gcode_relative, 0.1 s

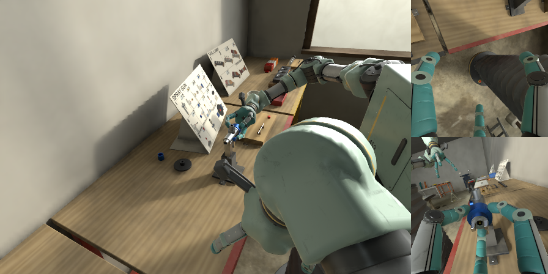R 452 -272 164, 25 97 1, 70 -17 -70, 37, tips 0 -26 146, 26 9 146, -19 17 145. L 357 228 291, 10 -37 -92, -2 -93 37, 142, tips 0 82 147, 71 -41 147, -71 -41 147. Base. Camera 383 470 644, 20 -80 -57, -98 -21 -6

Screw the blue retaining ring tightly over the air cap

T1 G91 G1 X0.0 Y0.0 Z0.0 A0.0 B0.0 C0.0 S21.7
T1 M100 (index) -1.8 2.4 0.1
T1 M100 (middle) -1.7 -1.6 0.8
